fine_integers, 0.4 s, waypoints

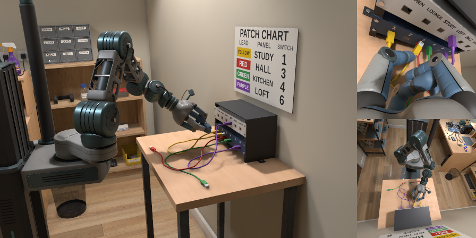R 575 41 938, 76 -28 -59, -34 -94 0, 16, tips 0 -18 158, -15 0 129, 0 18 158, 23 0 97. Base. Camera 233 -1149 1372, 18 94 -30, 98 -20 -4
57525,4117,93824,26242,-4598,13408,1647,0,-1788,15752,-1487,0,12938,0,1759,15774,2273,0,9671,0,0,0

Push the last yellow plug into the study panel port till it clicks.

60291,3334,91736,25971,-4072,14359,1615,0,-1783,15754,-1777,0,12675,0,1768,15771,2353,0,9832,-2,0,3
